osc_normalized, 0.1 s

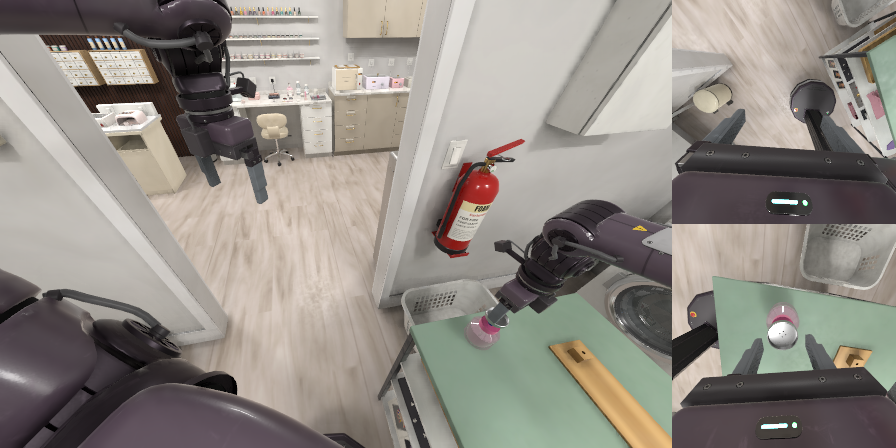R 557 -196 1014, 0 0 -100, 79 -61 0, 61. L 358 367 1311, 0 0 -100, 0 -100 0, 110. Base. Camera 131 40 1533, 66 35 -66, 47 -88 0

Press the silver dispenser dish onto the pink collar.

[-0.007, -0.054, 0.076, 0.000, 0.000, 0.000, -0.45, -0.001, 0.002, 0.000, 0.000, 0.000, 0.000, -1.00, 0.000, 0.000, 0.000]
